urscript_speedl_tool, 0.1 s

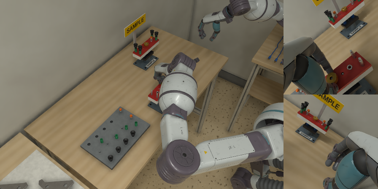R 364 884 1209, 0 100 0, -80 0 59, 28, tips 21 34 153, 34 82 155, 9 82 154. L 109 974 935, 0 100 1, 69 1 -73, 12, tips 20 -35 153, 24 -80 155, 9 -55 88. Camera 1123, 0 75 66, 100 0 0

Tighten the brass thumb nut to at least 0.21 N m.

speedl(in_tool([0.000, 0.000, 0.000, 0.00, 0.00, 0.00]), a=5) # right
rq_move(194) # right
set_thumb([0.000, 0.000, 0.000]) # right
set_index([0.000, 0.000, 0.000]) # right
set_middle([0.000, 0.000, 0.000]) # right
speedl(in_tool([0.000, 0.000, 0.000, 0.00, 0.00, 0.00]), a=5) # left
rq_move(255) # left
set_thumb([-0.017, -0.011, 0.001]) # left
set_index([0.013, 0.002, -0.002]) # left
set_middle([0.000, 0.000, 0.000]) # left
